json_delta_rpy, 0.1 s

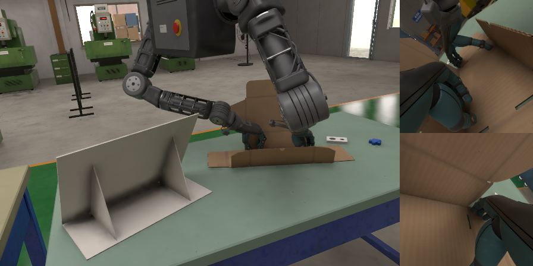R 356 -177 4, 4 -9 -100, 92 39 0, 96, tips 13 -23 115, 21 121 115, 4 121 114, -13 120 114. L 227 -52 28, 29 11 -95, -84 51 -20, 20, tips 15 -29 124, 21 -64 125, 4 -65 125, -12 -61 121. Base. Camera -525 -903 521, 47 81 -35, 85 -52 -7

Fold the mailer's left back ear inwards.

{"left": {"position": {"x": -4.8, "y": -1.1, "z": 7.3}, "rotation": {"roll": 0.0, "pitch": 0.4, "yaw": 0.1}, "ring": {"ring_x": -0.3, "ring_y": -1.1, "ring_z": -0.3}}}
